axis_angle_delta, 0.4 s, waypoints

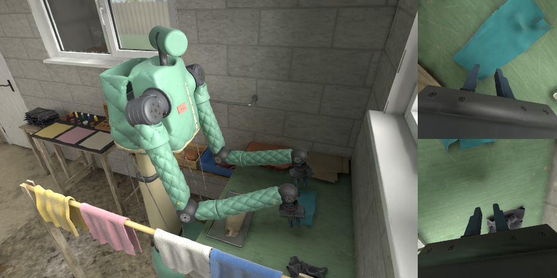R 773 -155 928, 26 0 -97, 97 0 26, 24. L 776 155 923, 19 0 -98, -83 -53 -16, 32. Base. Camera 756 -1066 1974, -35 77 -53, 92 38 -6

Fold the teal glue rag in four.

right position: -3.3 13.2 -5.9; rotation: -0.02 1.00 -0.01 10.9; gripper: 3.5
left position: -2.3 7.2 -5.8; rotation: 0.12 0.26 -0.96 28.0; gripper: 3.6
base: 0.0 0.0 -0.1
